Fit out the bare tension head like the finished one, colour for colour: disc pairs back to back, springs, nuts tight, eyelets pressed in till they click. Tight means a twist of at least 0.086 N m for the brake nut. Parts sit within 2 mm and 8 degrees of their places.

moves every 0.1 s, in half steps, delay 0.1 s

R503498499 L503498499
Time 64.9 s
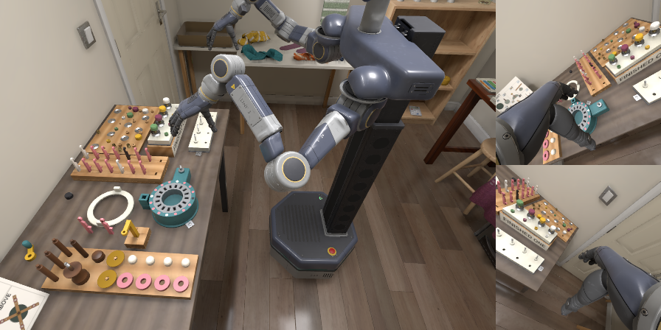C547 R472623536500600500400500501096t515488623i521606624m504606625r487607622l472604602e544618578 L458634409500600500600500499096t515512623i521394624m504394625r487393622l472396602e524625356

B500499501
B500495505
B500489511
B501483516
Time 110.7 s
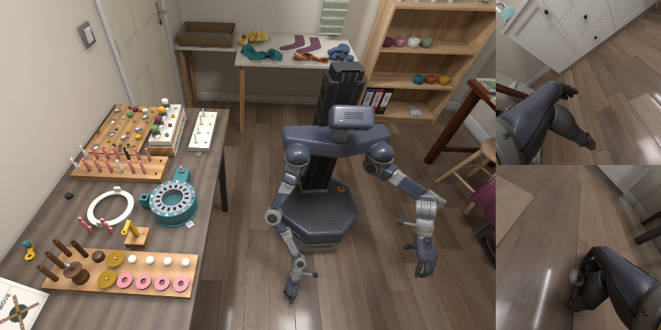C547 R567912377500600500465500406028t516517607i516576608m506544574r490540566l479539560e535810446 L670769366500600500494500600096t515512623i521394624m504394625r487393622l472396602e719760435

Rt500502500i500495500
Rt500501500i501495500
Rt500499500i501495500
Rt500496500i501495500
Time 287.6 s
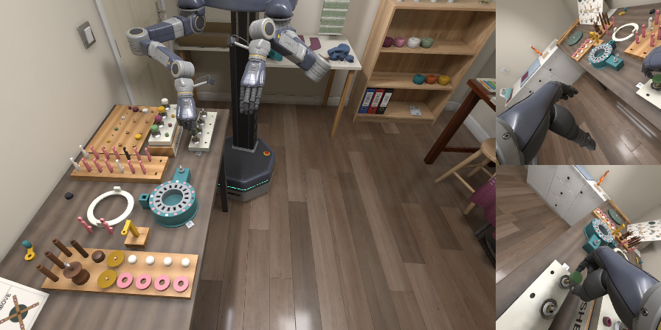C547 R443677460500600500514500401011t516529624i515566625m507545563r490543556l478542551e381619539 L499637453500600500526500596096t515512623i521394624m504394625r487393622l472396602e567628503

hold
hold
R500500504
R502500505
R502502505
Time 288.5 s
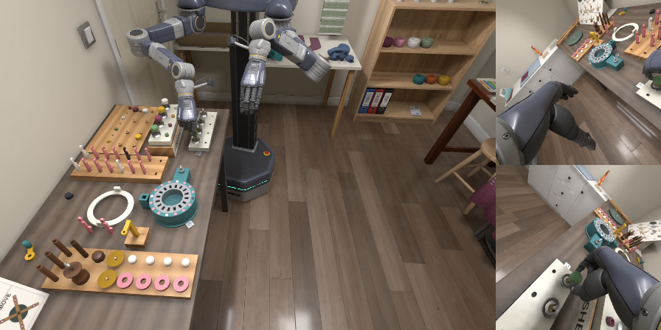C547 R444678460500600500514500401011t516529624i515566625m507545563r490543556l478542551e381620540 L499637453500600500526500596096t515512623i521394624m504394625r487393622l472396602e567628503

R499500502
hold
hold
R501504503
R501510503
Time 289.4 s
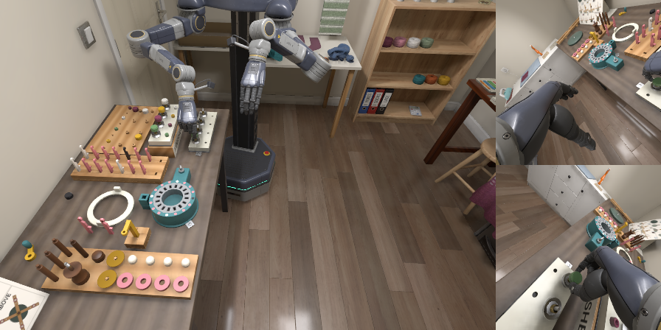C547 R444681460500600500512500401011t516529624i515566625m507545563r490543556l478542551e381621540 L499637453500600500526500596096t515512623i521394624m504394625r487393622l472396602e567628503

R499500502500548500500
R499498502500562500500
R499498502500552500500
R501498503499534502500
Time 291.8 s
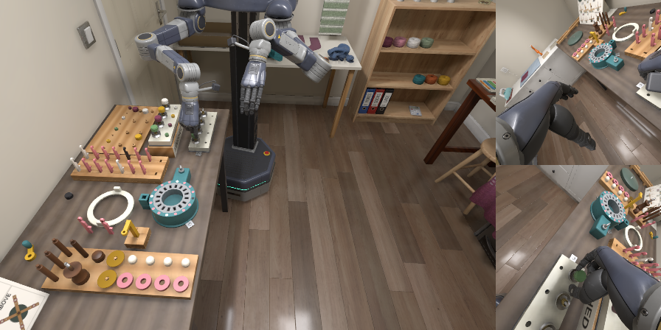C547 R446679462502596528495528404020t515524624i515574626m507545564r490543556l478541551e392621531 L499637453500600500526500596096t515512623i521394624m504394625r487393622l472396602e567628503

R463500514502490501500e474498518
R473500524500488500500i500495499
R485500528500488500500i500494499
R501500528500488500500i501494499
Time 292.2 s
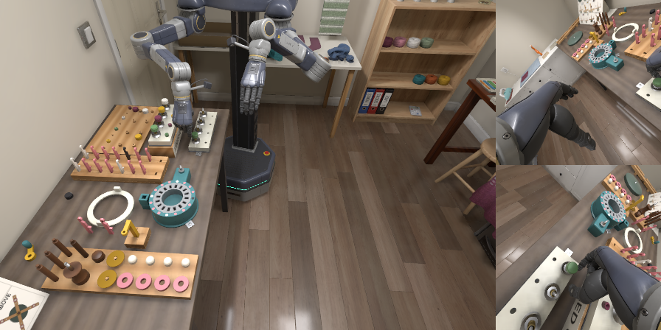C547 R439679465499596528504528404020t515524624i514574626m507545564r490542557l478541552e387621535 L499637453500600500526500596096t515512623i521394624m504394625r487393622l472396602e567628503

R515498527500488500500i501494499
R529498518500488500500
R538500510501486498500
R537500495501486498500i500503500
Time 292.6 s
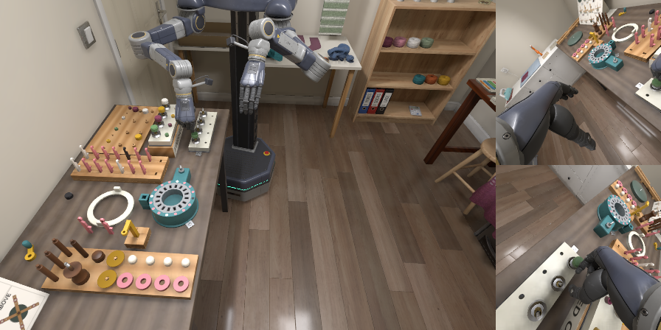C547 R442679469496596527512528405015t515524624i515564624m507545564r490542557l478541552e385621537 L499637453500600500526500596096t515512623i521394624m504394625r487393622l472396602e567628503

R529502484500488500500i500506501
R514502478500488500500i500507501
R497500476500488500500i499508502e515496490
R483500477500488500500i499507501
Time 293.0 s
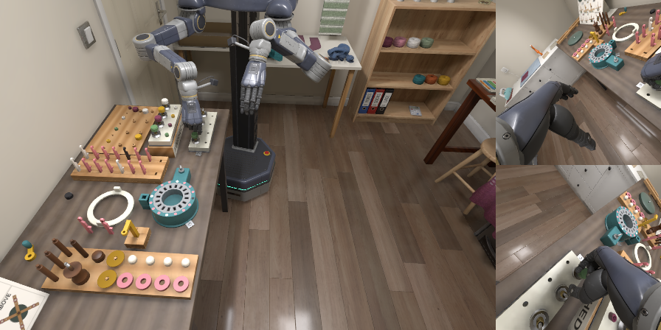C547 R447679465494596528522528407017t515524624i516567624m507545564r490542557l478541552e389622534 L499637453500600500526500596096t515512623i521394624m504394625r487393622l472396602e567628504

R469498481499488502500
R459500491499490502500i498504500
R458502502500490500500
R465500513500488500500i499497500
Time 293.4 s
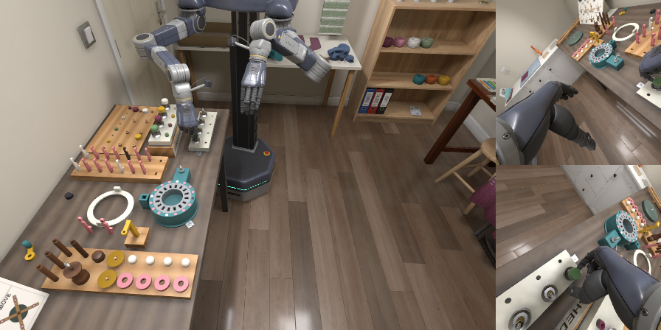C547 R441679462491596527530528409021t515524624i514576625m507545564r490542557l478541552e389622533 L499637453500600500526500596096t515512623i521394624m504394625r487393622l472396602e567628503

R477498521500488500500i500495500
R494498527500488500500i501496500
R508498527500488500500i501496500
R522500526500488500500
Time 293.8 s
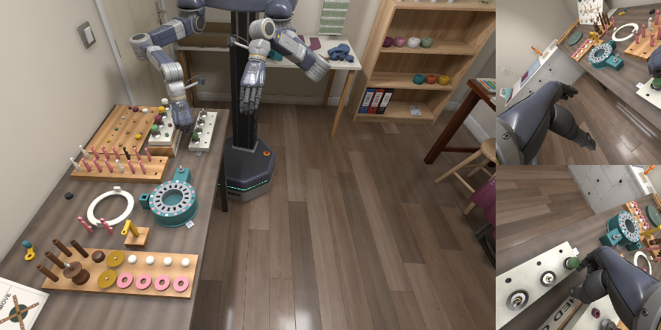C547 R437679465489596526537528411020t515524624i514572625m507545564r490542557l478541552e385623537 L499637453500600500526500596096t515512623i521394624m504394625r487393622l472396602e567628503

R534500521501486498500e508498493
R543500510501486498500
R537502495500486500500i500506501
R523504483500488500500i500508501
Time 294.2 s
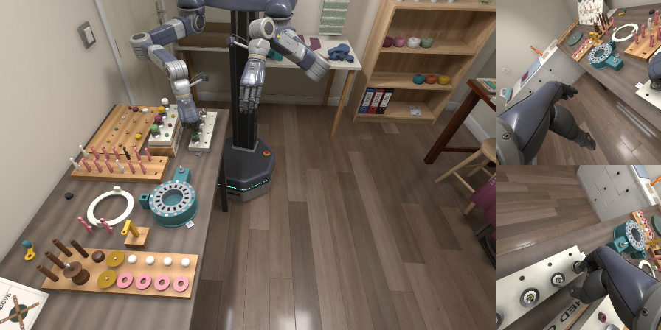C547 R443679469487596524546528416016t515524624i515564625m507545564r490542557l478541552e385623537 L499637454500600500526500596096t515512623i521394624m504394625r487393622l472396602e567628504

R508500473500488500500i500508501
R493498471500488500500i499507500
R479498472500488500500
R468500480500488500500
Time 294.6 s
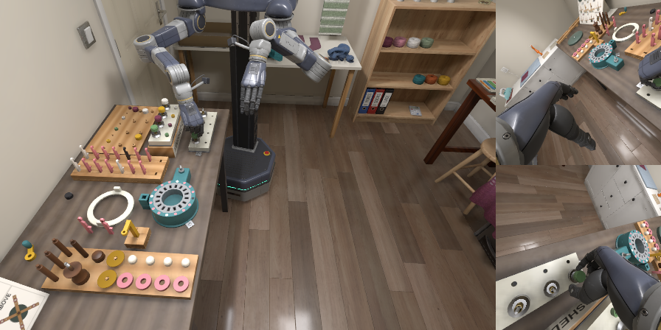C547 R444679463484596523554528421020t515524624i516574625m507545564r490542557l478541552e390624533 L499637453500600500526500596096t515512623i521394624m504394625r487393622l472396602e567628504

R464500491500488500500i499499500
R466498504500488500500i500497500
R473498515500488500500i500496500
R487498525498488499500e482502513
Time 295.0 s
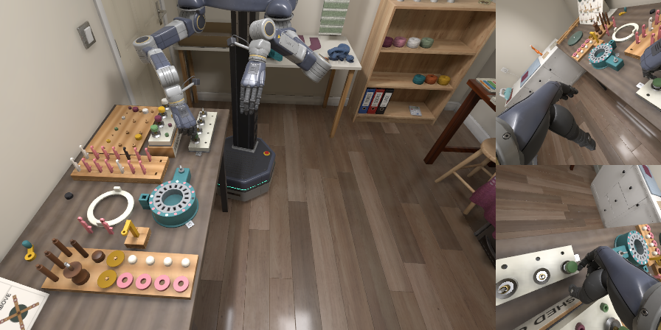C547 R437679461482596522561528426020t515524624i515574625m507545564r490542557l478541552e389625534 L499637453500600500526500596096t515512623i521394624m504394625r487393622l472396602e567628504

R499498531498490499500i500497500e482500513
R511500534500488500500i501496500e489500508
R527502533502486501500
R539500521502486501500
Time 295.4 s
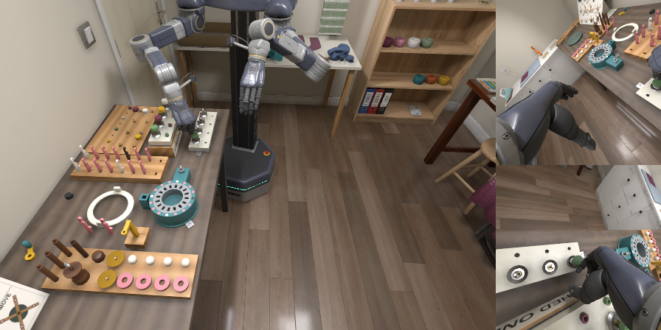C547 R436679466480596520567528431016t515524624i515566625m507545564r490542557l478541552e385625537 L499637453500600500526500596096t515512623i521394624m504394625r487393622l472396602e567628504

R538500505500488500500i500505501
R531502490499488497500i500507501
R517502477497488494500i500507501
R499502472488488484500i499507501
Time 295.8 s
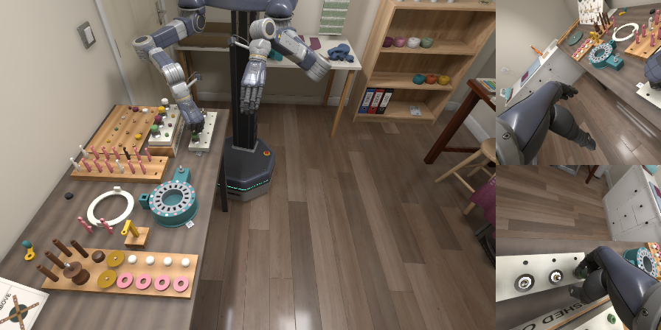C547 R443679466480596517574527438017t515524624i516567625m507545564r490542557l478541552e388626535 L499637453500600500526500596096t515512623i521394624m504394625r487393622l472396602e567628504

R489504471480488478500i499507501
R489508478478494474500i498505500
R499508490479498475500i499501500
R504502497488500484500t500499501i500498500m500499503r500500502l501500502
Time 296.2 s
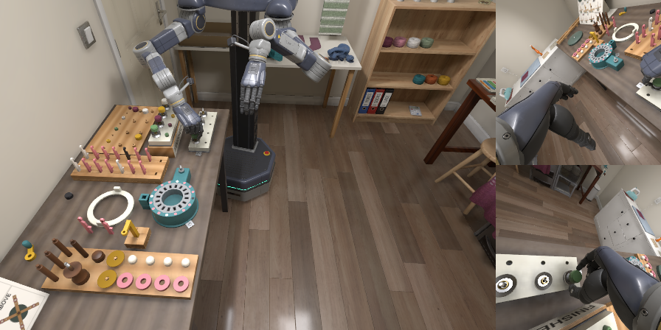C547 R443681460495600503581506441020t515524624i515574626m507545564r490542557l478541552e386632538 L499637453500600500526500596096t515512623i521394624m504394625r487393622l472396602e567628504

Ri501497500m500499505r500499504l501500503
R501498503m500500506l501499503
Rt500499500i500498500m500500506r500497504l500499502
Rr500498504l501498503
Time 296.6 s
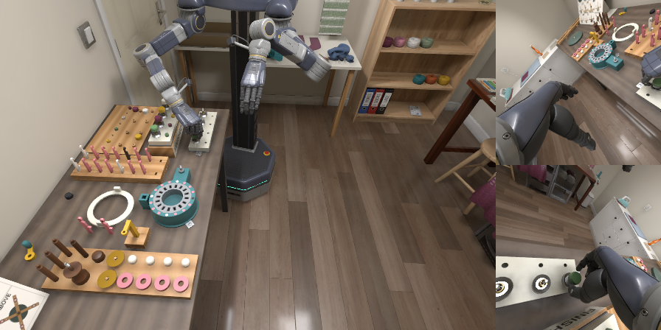C547 R444681460500600500581500441020t515523624i515572626m507544570r490541561l478540555e384636541 L499637453500600500526500596096t515512623i521394624m504394625r487393622l472396602e567628504

Rl501499503
Rt500505500i500493500m500500502r500501503l501500504
Rt500505500l500500502
Rt500505500i500493499
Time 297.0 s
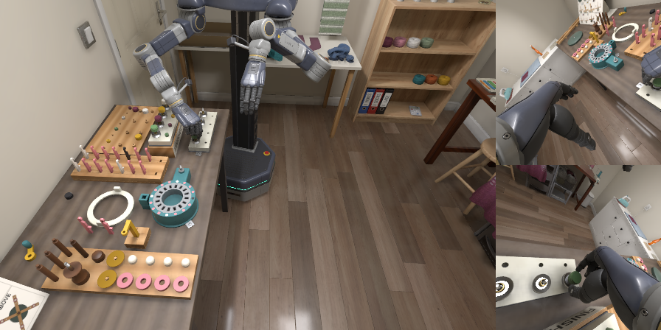C547 R443681460500600500581500441016t515525624i515568626m507543574r490540565l479539559e384636541 L499637453500600500526500596096t515512623i521394624m504394625r487393622l472396602e567628504

Rt500501500i500498499
Rt500505499i501492498m499500499
Rt501510497i502487497m500500497r500500497l501501498
Rt501514496i502483495
Rm500500497r500500497l501500497
R499498502498508499500m500500497r500500497l500500498e496494500
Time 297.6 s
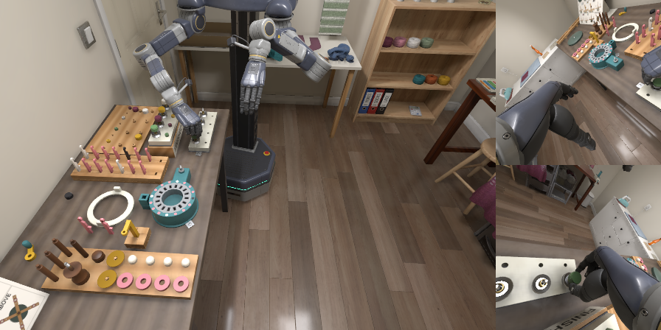C547 R444681460500600500581500441012t515527624i515565626m507544572r490540564l479540558e384636541 L499637453500600500526500596096t515512623i521394624m504394625r487393622l472396602e567628504

R499498502498520499500m500500497l500500498
R498498504500538500500m500500497r500500497l500500498
R498498504500560500500
R499498502500574500500i502485496m500500497r500501497l500501498e493494505
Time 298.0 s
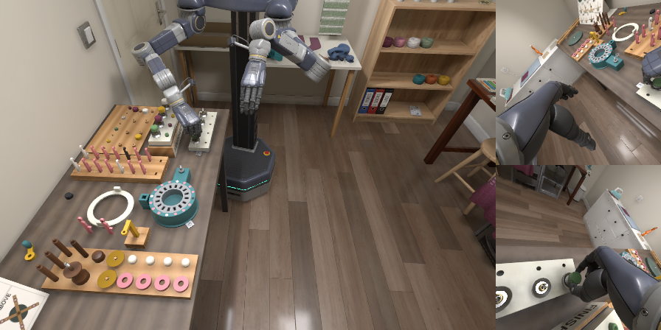C547 R444681460500600500571500429012t514527624i515564625m507544568r490540560l479540555e382635542 L499637453500600500526500596096t515512623i521394624m504394625r487393622l472396602e567628504

R499498502500580500500
R498498504500582500500t504514497m500500497r500501498l500501498
R498498504500586500500
R496500503500596500500m500501498r500501499l500501498e547494460
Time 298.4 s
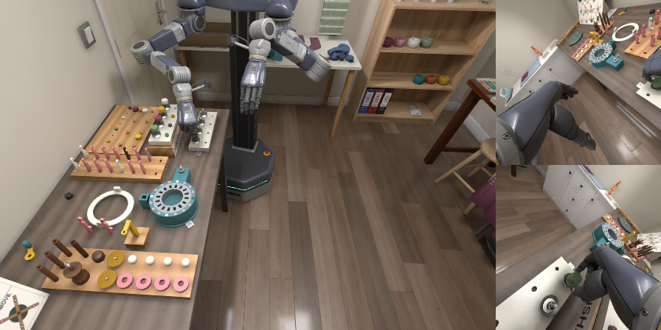C547 R444681460500600500520500402012t512528624i515564626m507544565r490541558l478541553e382633542 L499637453500600500526500596096t515512623i521394624m504394625r487393622l472396602e567628504

R496498503500604500500
R497498505500606500500t507514496m500501499r500501499e579494448
R499498506500600500500
R504498505500580500500t509514496i502487496r499501499
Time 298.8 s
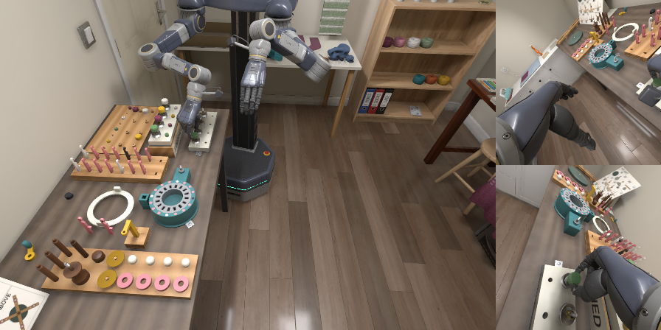C547 R443681460500600500448500415011t511528624i515563625m507545563r490542557l478542551e394633533 L499637453500600500526500596096t515512623i521394624m504394625r487393622l472396602e567628503

R505498503500558500500
R507498499500538500500t511512497
R508498498500522500500
Rt513512497i501490496
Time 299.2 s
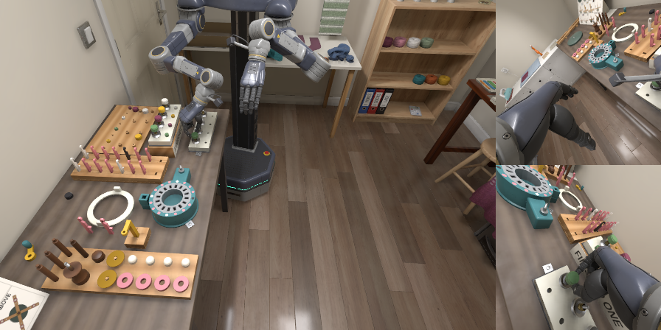C547 R442682461499600500415499448008t509530623i516561625m507545563r490543556l478542551e407633527 L499637453500600500526500596096t515512623i521394624m504394625r487393622l472396602e567628503

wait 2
R509496496
Rt509507499i501494499
Rt502501500i500498500
Rt500499500i500501500
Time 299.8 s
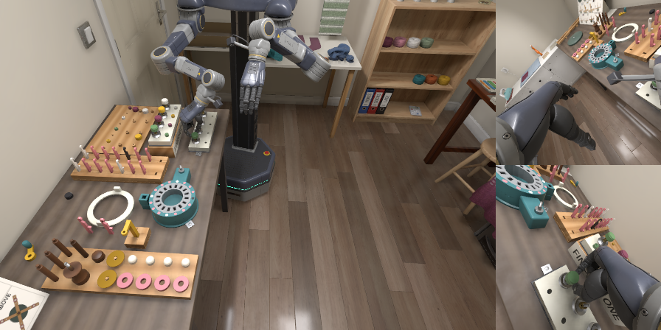C547 R442682461499600500413499451008t509531623i515562625m507545563r490543556l478542551e408633527 L499637453500600500526500596096t515512623i521394624m504394625r487393622l472396602e567628503

Rt501497500i500501499
Rt502496500i500502499
Rt502495500i500504500m500500501r500500501l500500501
Rt504491501i500510500m500498504r500500503l501498504
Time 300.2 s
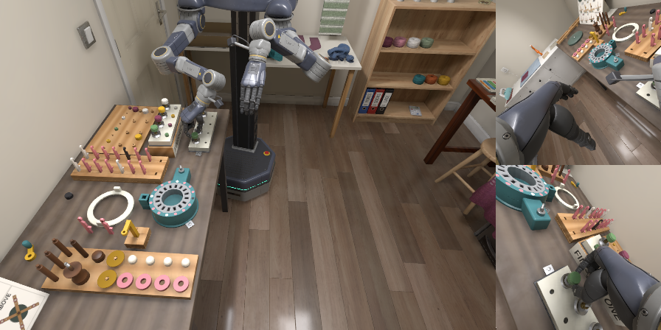C547 R443681460499600500413499451013t508527623i515566625m507545563r490543556l478542551e409633526 L499637453500600500526500596096t515512623i521394624m504394625r487393622l472396602e567628504

Rt505493501i500510500m500498507r500499503l500499503
Ri500506500m500499507r500498506l501498505
Rt503499501m499500506r500499504l500500503
Ri500499501m499501504r500500504l500500503
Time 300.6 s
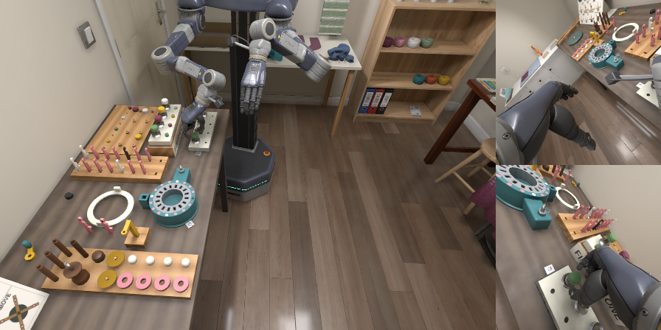C547 R443681460499600500413500451025t513519624i515576625m507543570r490541560l478540555e409633526 L499637453500600500526500596096t515512623i521394624m504394625r487393622l472396602e567628504

Rr500500502l500500502
R498494504t501500500r500500502
R498484504m500500501r500500502l501500501
R498468504l501500501e497480496
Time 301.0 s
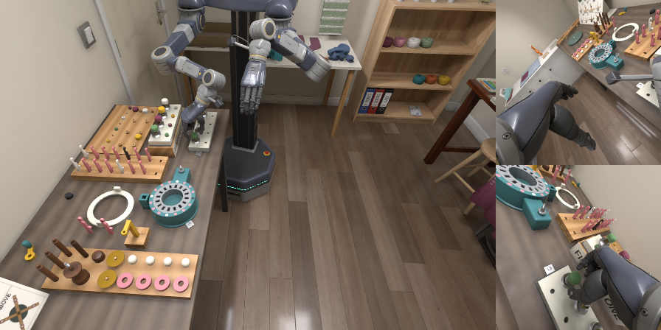C547 R443681460500600500413500451026t515519625i515575626m506544573r490541564l478540558e409633526 L499637453500600500526500596096t515512623i521394624m504394625r487393622l472396602e567628504

R498444504r500499501e497466494
R491426509500498500500e485462499
R472418521500494500500l500499501
R450426537500490500500
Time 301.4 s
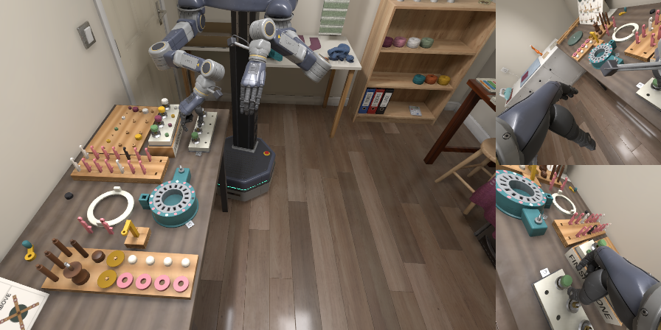C547 R443670461500600500413500450026t515519625i515575626m506544574r490540566l479540559e407627526 L499637453500600500526500596096t515512623i521394624m504394625r487393622l472396602e567628504

R431450551501488498500e415482538
R419472560501488498500e400468552
R414486565500488500500e402456562
R414492565500488500500e407476574
